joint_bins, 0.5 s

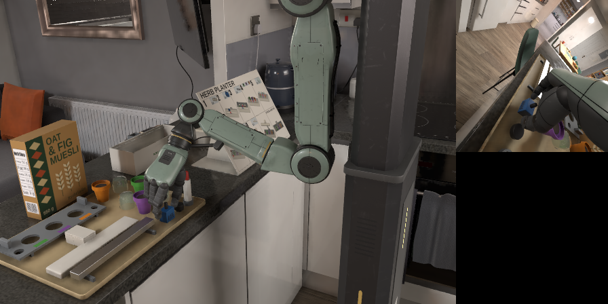R joints -10 -9 122 35 -96 -75, 392 179 41, 17 1 -99, -2 100 0, 31, tips 19 22 149, 19 91 150, 8 52 90, -13 48 80. Torso joints 773. Base. Camera -299 975 603, 49 -79 -37, -86 -51 -4

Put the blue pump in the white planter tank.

128 128 127 128 129 127 49 128 133 128 128 123 128 128 128 128 128 128 128 128 128 128 128
